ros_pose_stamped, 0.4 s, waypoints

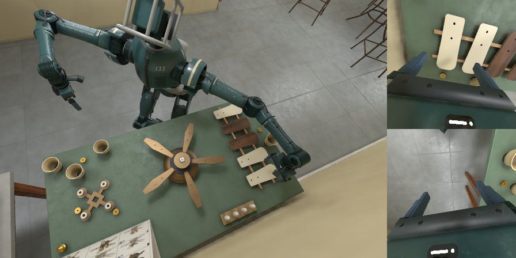R 381 -298 196, 0 0 -100, 56 83 0, 110. L 257 773 142, 2 -3 -100, -71 -71 1, 110. Base. Camera 652 392 1024, -43 -8 -90, -40 91 11
right_pose: {position: {x: 0.3807, y: -0.2985, z: 0.1959}, orientation: {x: -0.294, y: -0.956, z: -0.002, w: 0.002}}
right_gripper: {position: 0.1100}
left_pose: {position: {x: 0.2574, y: 0.7726, z: 0.1421}, orientation: {x: 0.924, y: -0.381, z: 0.014, w: 0.010}}
left_gripper: {position: 0.1100}
base: {forward: 0.0000, left: 0.0000, turn_left: 0.000}

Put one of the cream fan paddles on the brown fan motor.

right_pose: {position: {x: 0.3817, y: -0.2979, z: 0.1949}, orientation: {x: -0.294, y: -0.956, z: -0.002, w: 0.002}}
left_pose: {position: {x: 0.2663, y: 0.7722, z: 0.1421}, orientation: {x: 0.929, y: -0.370, z: 0.002, w: 0.003}}
base: {forward: -0.0002, left: -0.0003, turn_left: 0.000}
